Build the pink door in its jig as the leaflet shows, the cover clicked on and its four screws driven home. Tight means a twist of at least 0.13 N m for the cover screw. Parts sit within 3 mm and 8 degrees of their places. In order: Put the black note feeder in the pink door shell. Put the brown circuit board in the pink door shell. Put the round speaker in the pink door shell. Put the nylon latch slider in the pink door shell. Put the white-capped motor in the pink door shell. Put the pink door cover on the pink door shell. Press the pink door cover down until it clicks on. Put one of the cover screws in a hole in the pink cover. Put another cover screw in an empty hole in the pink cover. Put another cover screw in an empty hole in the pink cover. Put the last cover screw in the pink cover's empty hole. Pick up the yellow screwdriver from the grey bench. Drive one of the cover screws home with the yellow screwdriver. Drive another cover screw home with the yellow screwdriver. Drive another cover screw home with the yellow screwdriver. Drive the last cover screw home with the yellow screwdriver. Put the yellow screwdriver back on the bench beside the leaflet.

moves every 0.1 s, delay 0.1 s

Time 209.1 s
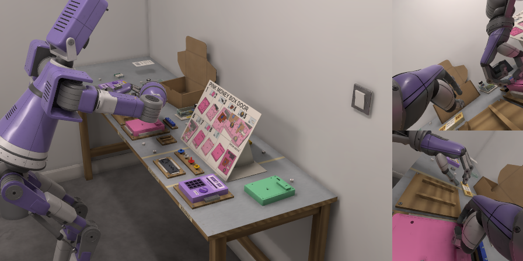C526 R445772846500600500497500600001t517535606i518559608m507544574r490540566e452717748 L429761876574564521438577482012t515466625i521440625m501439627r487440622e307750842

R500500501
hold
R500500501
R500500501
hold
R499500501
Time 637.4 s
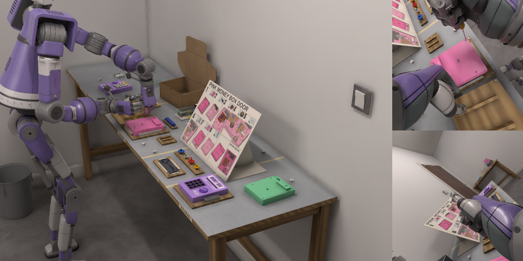C526 R444739816595494530529489405000t567594580i523544559m505542550r488541547e346730773 L435764851470582549457443570018t515476624i515430625m507457574r490460566e380690881

R488497512501459499500
R483498514501447499500
R479500513500441500500
R477501509500440500500e571437439
R476501503499441500500
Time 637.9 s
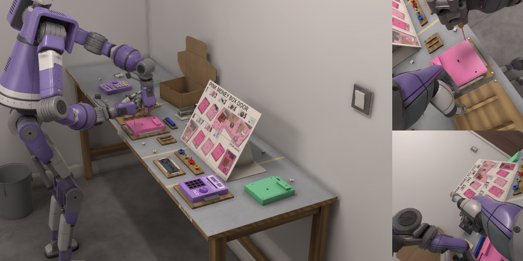C526 R434737825540492591591489459000t566594580i523544559m505542550r488541547e359714740 L435763851470582549457443570018t515476624i515430625m507457574r490460566e380690881

R477500497499442500500
R478500490499441500500
R479501485499439500500
R482502482499440500500
R486501480498440500500
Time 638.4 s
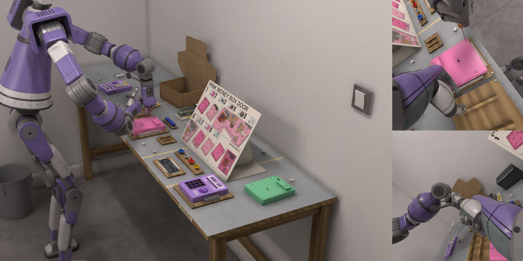C526 R417737820433492573574488566000t566594580i523544559m505542550r488541547e395693737 L435763851470582549457443570018t515476624i515430625m507457574r490460566e380690881

R491501481498448500500
R495500484498458500500
R498501488499470500500e524506537
R500503492500480499500
R500503496501488499500
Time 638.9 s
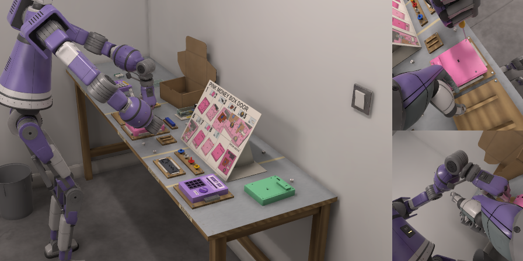C526 R413738811402493520520491597000t566594580i523544559m505542550r488541547e407697753 L435764851470582549457443570018t515476624i515430625m507457574r490460566e380690881

hold
hold
R500501501
R500503501
R499505499
